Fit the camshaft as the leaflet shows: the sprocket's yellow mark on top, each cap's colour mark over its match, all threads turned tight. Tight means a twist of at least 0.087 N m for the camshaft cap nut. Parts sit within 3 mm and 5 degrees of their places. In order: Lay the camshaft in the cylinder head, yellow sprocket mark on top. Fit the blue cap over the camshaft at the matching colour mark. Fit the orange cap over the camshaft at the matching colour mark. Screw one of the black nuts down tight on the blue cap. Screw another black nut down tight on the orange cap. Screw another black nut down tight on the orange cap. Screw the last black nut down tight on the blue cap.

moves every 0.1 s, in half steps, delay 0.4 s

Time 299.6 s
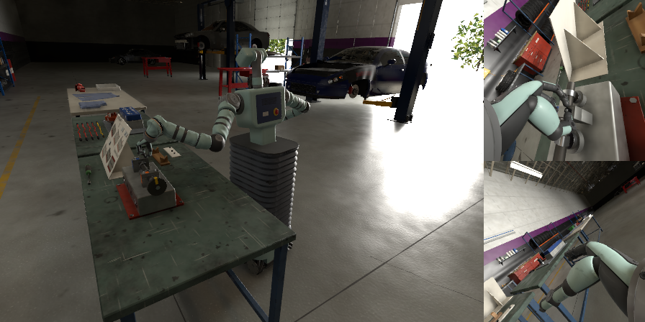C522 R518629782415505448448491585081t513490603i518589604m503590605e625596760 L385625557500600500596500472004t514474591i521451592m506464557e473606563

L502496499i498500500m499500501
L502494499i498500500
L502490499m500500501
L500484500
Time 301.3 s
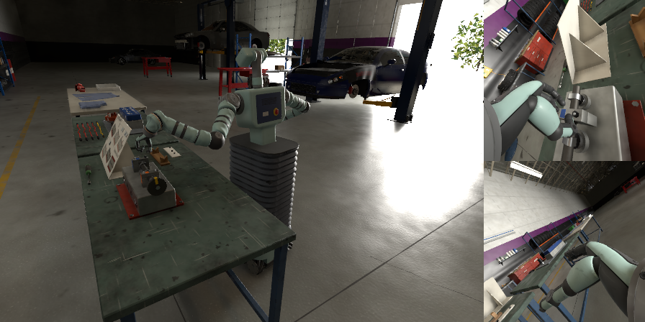C522 R518629782415505448448491585081t513490603i518589604m503590605e625596760 L385619557500600500597500477011t514477591i515444592m505464562e473602561

L500506500500418500500e481494500
L500510500500422500500
L500514500501442502500
L500516500501464502500
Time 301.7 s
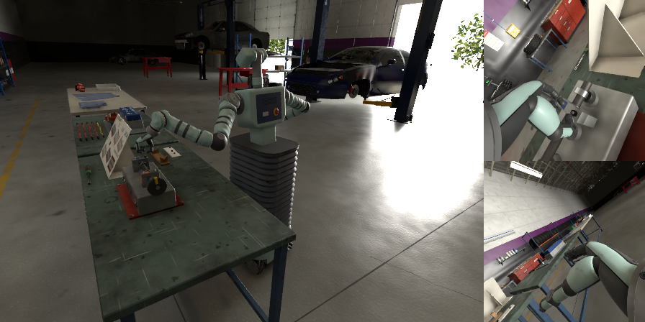C522 R518629782415505448448491585081t513490603i518589604m503590605e625596760 L386621557500600500596499528011t514477591i515444592m505464562e476603561

L502510499500482500500
hold
hold
hold
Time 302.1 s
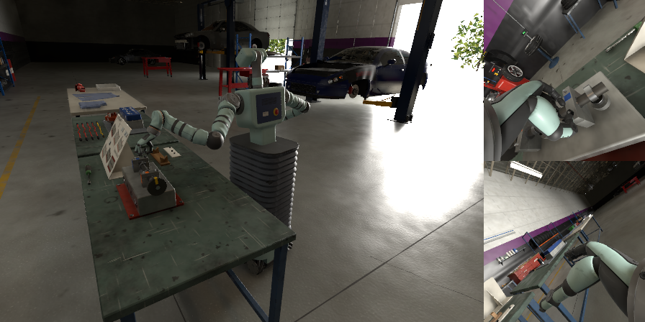C522 R518629782415505448448491585081t513490603i518589604m503590605e625596760 L386623557500600500567500574011t514477591i515444592m505464562e472602562

L500496500500498500500t500495500i500505500
hold
Li500505500
L502498499i501505500
L502498499500502500500t500503500i501505500
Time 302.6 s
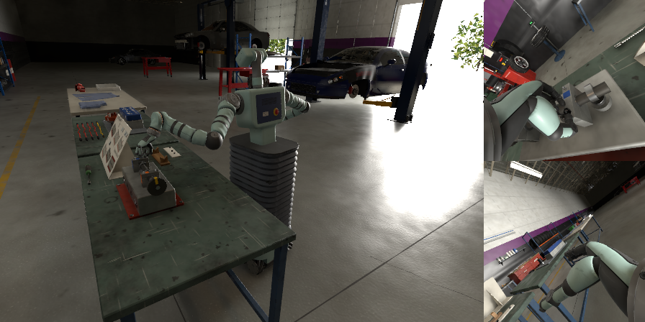C522 R518629782415505448448491585081t513490603i518589604m503590605e625596760 L386625557500600500561500579011t514477591i515444592m505464562e470603562

L502498499500506500500i501506500
L500498500500522500500i500506500
L500498500500540500500t501492497i501508495m500500499
L502498499500548500500t502483491i503514488m500500497
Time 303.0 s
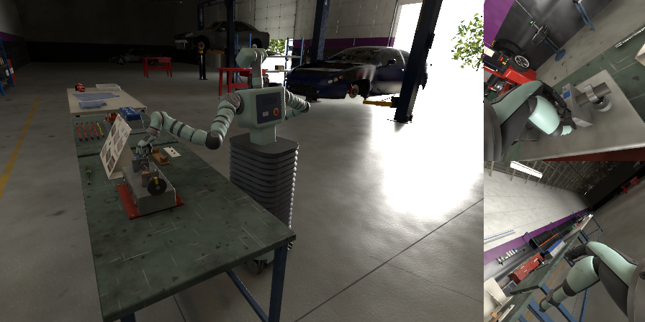C522 R518629782415505448448491585081t513490603i518589604m503590605e625596760 L386625557500600500560500580003t514473591i515450592m505464562e470603562

L502496499500548500500t503478487i505519482
L502496499501548502500i505519483m500500497
L502496499501548502500t502478487i505521483m500500497
L500496500500548500500t501480488i505520484
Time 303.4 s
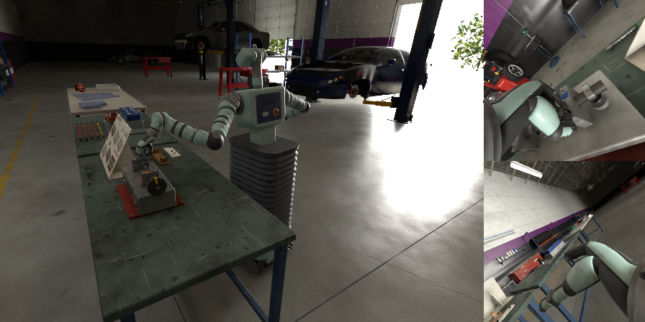C522 R518629782415506448448491585081t513490603i518589604m503590605e625596760 L385625557500600500572500569003t514474590i515454593m505464562e473603562

L500496500500548500500t501479486i506521482m500500497e503502501
L500498500500548500500
L499498498500546500500t500482489i505519485m500500497
L499496498498528501500
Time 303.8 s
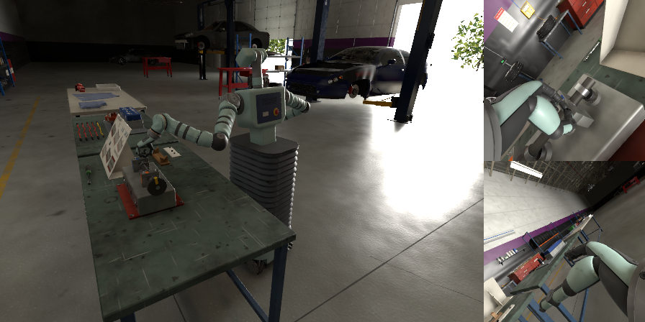C522 R518629782415505448448491585081t513490603i518589604m503590605e625596760 L385625557500600500592500538000t517472590i515454593m506464558e477604561

Lt499480487i505520483m500499498
L502498499500502500500t499478485i505521481
Lm500499499
hold
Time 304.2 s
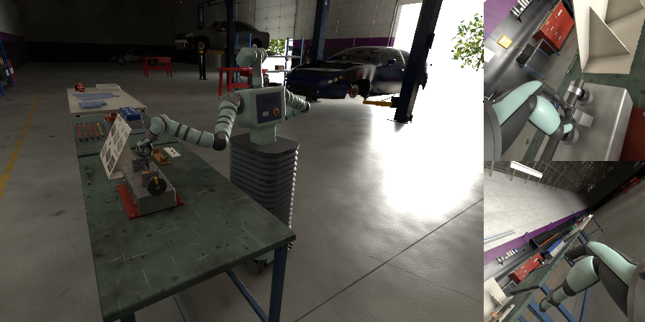C522 R518629782415505448448491585081t513490603i518589604m503590605e625596760 L385625557500600501600500503000t518472590i515454593m506464555e477603561

Lt499483490i504518486
Lt499494497i501507496
Lt500501500i500499500
Lt500502500
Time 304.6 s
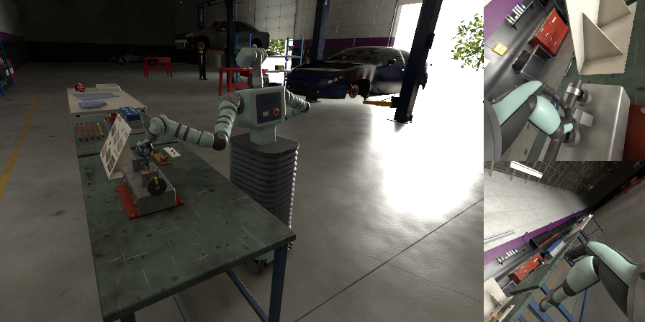C522 R518629782415505448448491585081t513490603i518589604m503590605e625596760 L385625557500600500600500499001t518472591i515454593m506462553e477603561

Lt500503500i500498500
Lt500503500i500498500
L500496500t499505500i499493499m500501502
Lt498505500i499491498m500501505
Lt497502500i499494499
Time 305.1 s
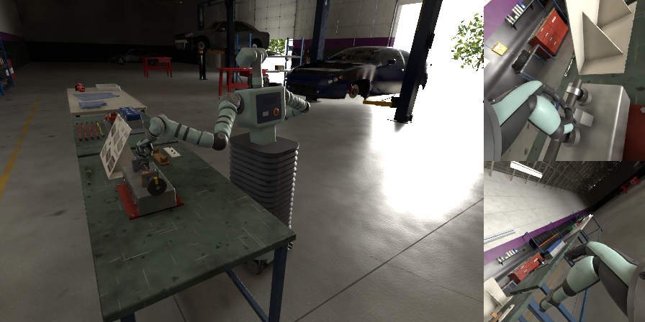C522 R518629782415505448448491585081t513490603i518589604m503590605e625596760 L385625557500600500600500499003t518473591i515452593m506462553e477603561

Lt498500500m500500505
Lm500500505
Lt499499500
L502494499
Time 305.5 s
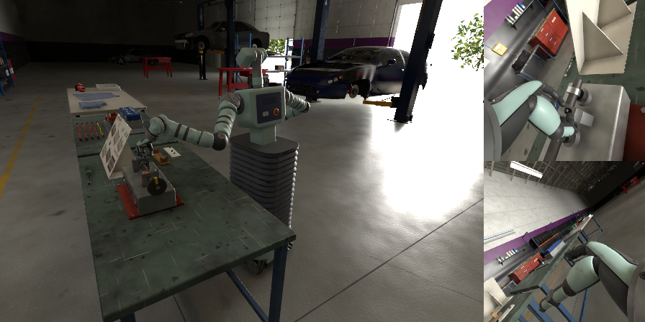C522 R518629782415505448448491585081t513490603i518589604m503590605e625596760 L385625557500600500600500499011t517478590i514445592m506463556e477603561

L502488499
L500484500
L500480500
L502476499
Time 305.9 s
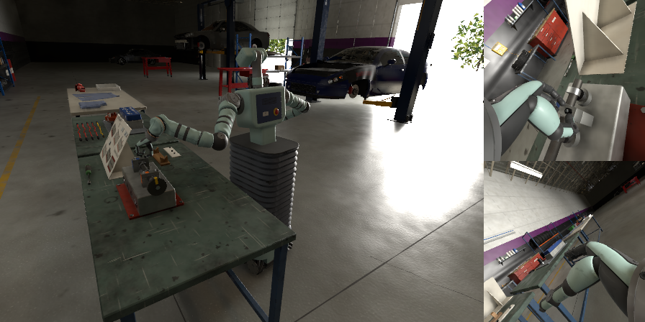C522 R518629782415505448448491585081t513490603i518589604m503590605e625596760 L385625557500600500600500499011t515477590i514444592m506464562e477603561

L502478499
L500486500
L500492500
hold
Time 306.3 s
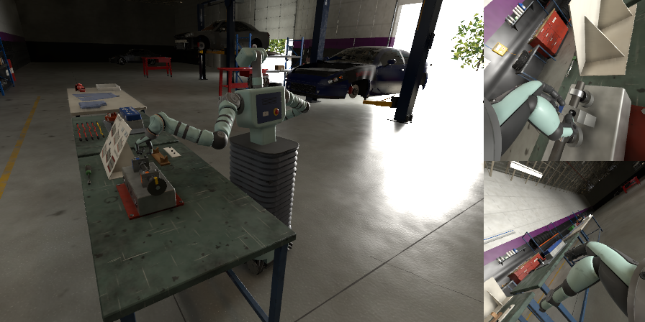C522 R518629782415505448448491585081t513490603i518589604m503590605e625596760 L385621557500600500600500499011t514477590i514444592m506463562e477601560

hold
L503498501500486500500
L503500501500472500500e505508503
L502504499500456500500
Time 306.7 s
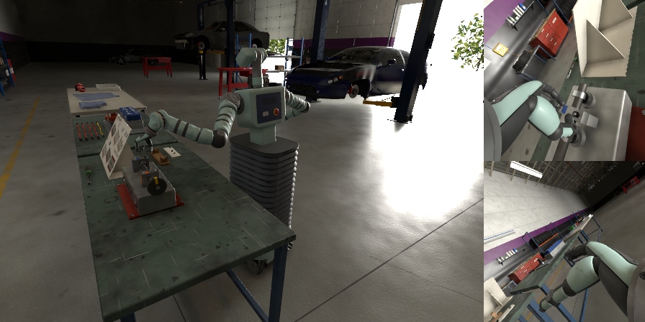C522 R518629782415505448448491585081t513490603i518589604m503590605e625596760 L385619557500600500600500499011t514477590i514444592m506463562e477599560

L502506499500442500500
L503506501500436500500
L503508501500438500500e488500502
L502514499500456500500e490504503
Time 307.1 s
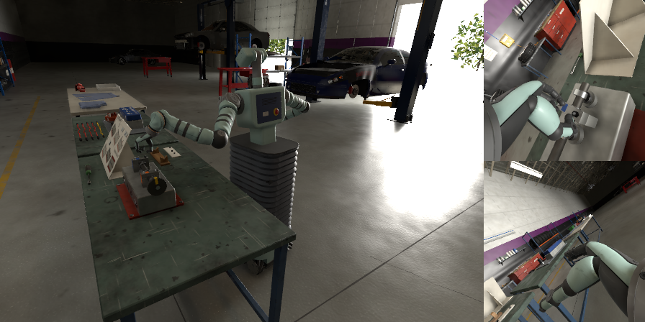C522 R518629782415505448448491585081t513490603i518589604m503590605e625596760 L385620557500600500599500514011t514477590i514444592m506463562e477600560

L500516500500474500500e493508504
L502510499500488500500e497506503
hold
hold
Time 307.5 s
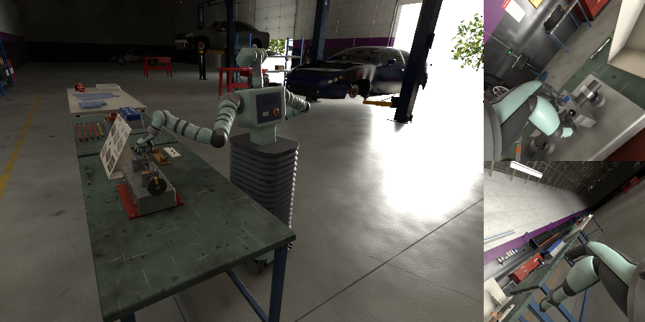C522 R518629782415505448448491585081t513490603i518589604m503590605e625596760 L386622557500600500583500556011t514477590i514444592m506463562e476599559

hold
L500498500500498500500t500496500i501505500
L500498500500496500500
Lt500496500i501506500
L502496499500502500500i500505500
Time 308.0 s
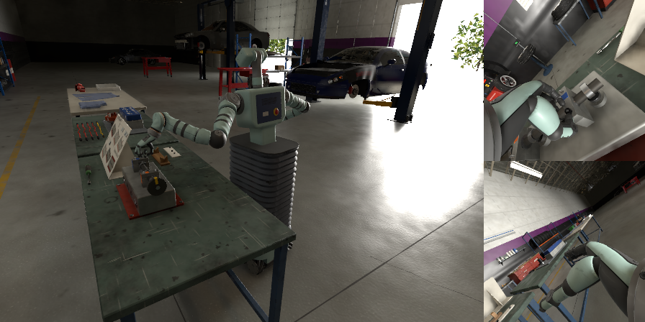C522 R518629782415505448448491585081t513490603i518589604m503590605e625596760 L386624557500600500578500562011t514477590i514444592m506463562e475600560

Li500505500
L500496500500506500500t500498500i501506500
L500498500500522500500t500498500i501506499
L500498500500540500500t500501500i500501499
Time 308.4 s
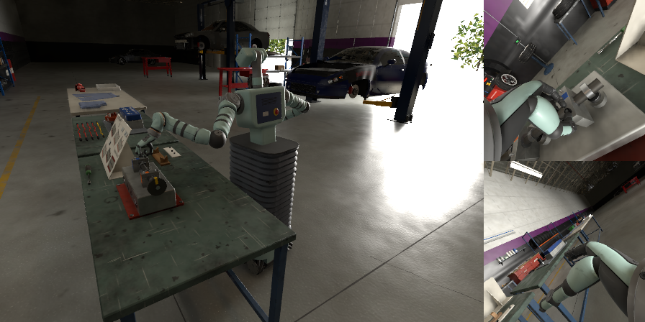C522 R518629782415505448448491585081t513490603i518589604m503590605e625596760 L386625557500600500577500564005t515474591i515449592m506463562e475600560

L502498499500548500500t501497498i501504497
L502498499501548502500t500495498i501506497m500500499
L500498500501548502500i501506497m500500498
L500498500500550500500t500495498i501507497
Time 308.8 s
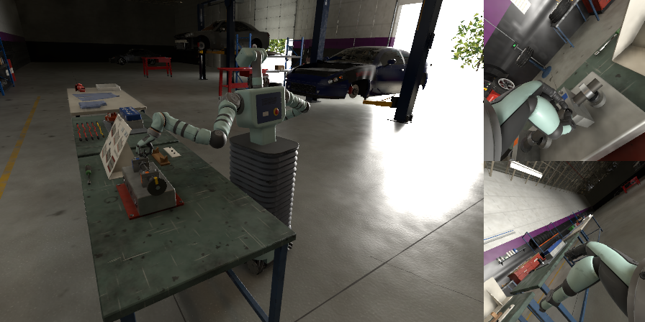C522 R518629782415505448448491585081t513490603i518589604m503590605e625596760 L386624557500600500582500557001t515472591i516453593m506463562e476600560

L500498500500550500500t500494497i501507496m500500498
L500500500500548500500
L500500500500548500500t500493496i501508496e487506504
L500500500500546500500
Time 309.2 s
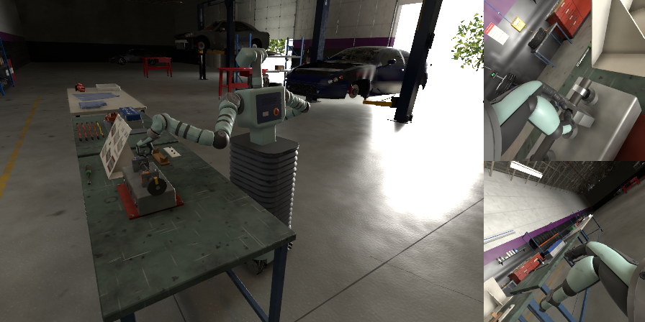C522 R518629782415505448448491585081t513490603i518589604m503590605e625596760 L385624557500600500597500523001t515472591i516454592m506463561e479601560

L501500502500530500500t500491496i502509495m500500499
L503498501
Lt500490495i502510494
L503500501
